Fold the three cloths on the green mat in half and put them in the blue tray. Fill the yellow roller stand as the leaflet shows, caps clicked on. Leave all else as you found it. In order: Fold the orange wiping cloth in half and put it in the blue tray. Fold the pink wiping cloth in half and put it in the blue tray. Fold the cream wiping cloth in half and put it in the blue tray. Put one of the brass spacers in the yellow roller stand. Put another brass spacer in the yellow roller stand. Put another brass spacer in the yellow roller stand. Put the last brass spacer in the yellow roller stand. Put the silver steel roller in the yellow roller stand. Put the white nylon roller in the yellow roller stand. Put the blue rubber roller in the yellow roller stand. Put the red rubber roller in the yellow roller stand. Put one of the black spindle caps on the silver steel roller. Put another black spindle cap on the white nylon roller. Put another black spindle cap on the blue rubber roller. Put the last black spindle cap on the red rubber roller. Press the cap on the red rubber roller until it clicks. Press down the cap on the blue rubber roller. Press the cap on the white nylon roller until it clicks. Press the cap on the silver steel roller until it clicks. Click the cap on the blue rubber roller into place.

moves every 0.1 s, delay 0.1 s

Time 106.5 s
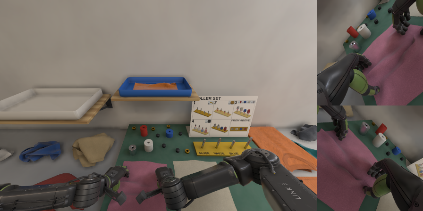C531 R503648313500600502480498598035t515522624i521572625m504572625r487572622l473574609e584588299 L457649312500600501473501404068t515495624i521412626m504412625r488411621l472410609e379580269 E500532

Rt500506499i500497500m500499500r500496500l500495500
Rt500501500i500499500r500499500l500500499
hold
Rt500499500i500501500r500503500l500503500
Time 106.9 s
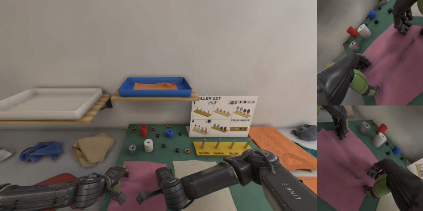C531 R503648312500600502480498598031t515524624i521570625m504571625r487568622l473570609e584588300 L457649312500600502473502404068t515494624i521412626m504412625r488411621l472410609e379580269 E500532

hold
hold
hold
Rt500500501
hold
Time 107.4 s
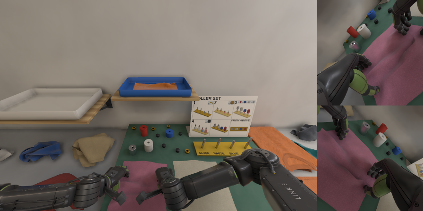C531 R503648313500600502480498598032t515523625i521570625m504570625r487571622l473573609e584588300 L457649312500600502473502404068t515495624i521412626m504412625r488411621l472410609e379580269 E500532

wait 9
Rt500500499
hold
hold
hold
Ri500499500r500494500l500495500
Rt500505500i500497500m500499500
Rt501509499i500495499m500498500r500496500
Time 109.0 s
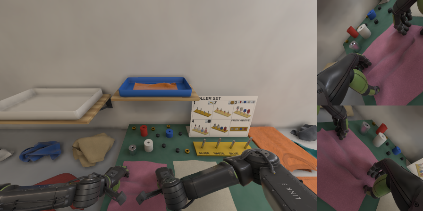C531 R503648312500600502480498598032t515523624i521570625m504570625r487566622l472569609e584588300 L457649312500600502473502404068t515495624i521412626m504412625r488411621l472410609e379580269 E500532

Rt501510499i500495499m500497500l500498500
Rt501508499r500498500l500498500
Rt500505499l500497500
Rt500503500m500499500r500497500
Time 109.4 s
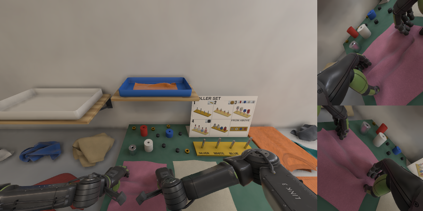C531 R503648312500600502479498598025t515526624i521565624m504567625r487564622l472565609e584588300 L457649312500600502473502404068t515494624i521412626m504412625r488411621l472410609e379580269 E500532

Rt500502500l500498500
Ri500501501
Rt500497500i500505501m500503500r500508500l500508500
Rr500509500 Lt499501501
Rt500497500
Lt499501500
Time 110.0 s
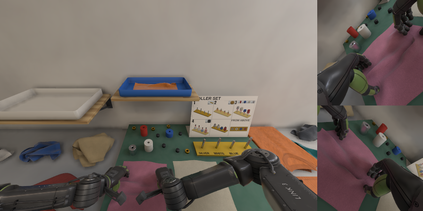C531 R503648312500600502480498598030t515524624i521569625m504570625r487570622l472572609e584588300 L457649312500600502473502404068t515495625i521412626m504412625r488411621l472410609e379580269 E500532

Ri500501500 L500503499
hold
Rt499498501i500501500
Ri500501500
hold
hold
Rt499497500
hold
hold
Lt499500499
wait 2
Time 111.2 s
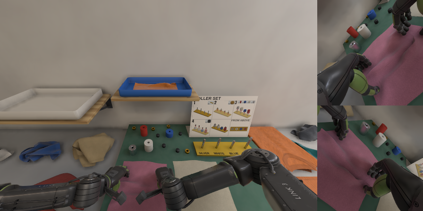C531 R503648313500600502480498598032t515523624i521571625m504570625r487571622l472572609e584588299 L457649312500600501473501404068t515495624i521412626m504412625r488411621l472410609e379580269 E500532

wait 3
L500501499
Lt499500501
Rt499498501
hold
hold
Lt500504500i500496500m500496500r500496500l500498499
Lt500505500
Rt499497500 Ll500497499
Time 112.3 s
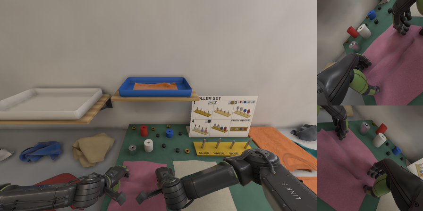C531 R503648313500600502480498598032t515524625i521571625m504570625r487571622l472572609e584588299 L457649312500600502473502404070t515495625i521410626m504410626r488409622l473409608e379580269 E500532

Lt499505500
Lt499505500
Lt499505499
Lt500500499i500501500m500501500r500505500l500505502
Lt500492500i500504500m500503500
